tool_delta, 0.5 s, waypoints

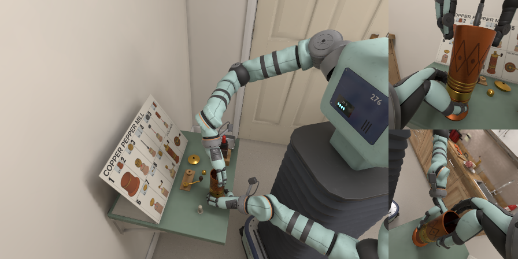R 61 681 461, 0 100 1, 19 1 -98, 62, tips 13 2 105, 20 77 105, 5 77 105. L 61 798 457, -29 58 76, 93 0 36, 47, tips 13 -10 104, 20 -69 105, 6 -69 105. Base. Camera 1686, -2 70 71, 100 3 0

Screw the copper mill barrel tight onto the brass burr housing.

R500501500499500386501t500500500i500501500m500500500 L500500499500500500485t504463488i499519497m499519495 B500500500
